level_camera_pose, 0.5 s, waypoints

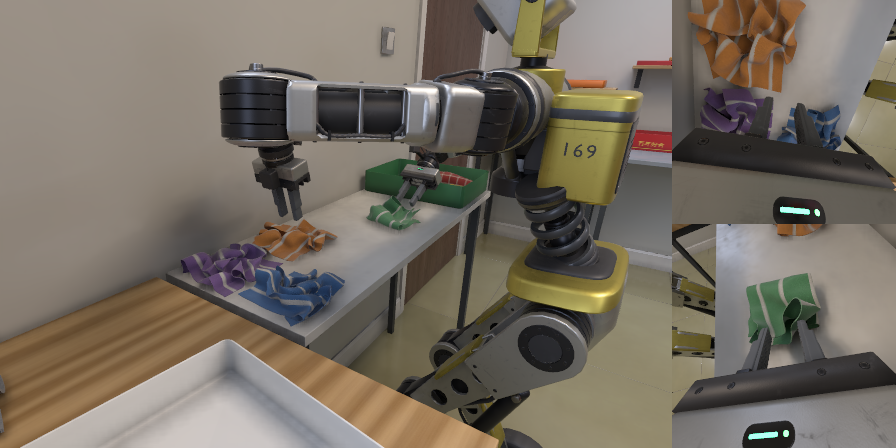R 212 366 1175, -53 58 -61, -75 0 66, 38. L -96 289 834, 14 97 19, 81 0 -58, 31. Base. Camera 413, 0 35 94, 100 -1 0
R553592544447558439425500566038 L476572459514597519581500442031 B500500500

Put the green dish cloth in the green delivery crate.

R552579541463582456423500564038
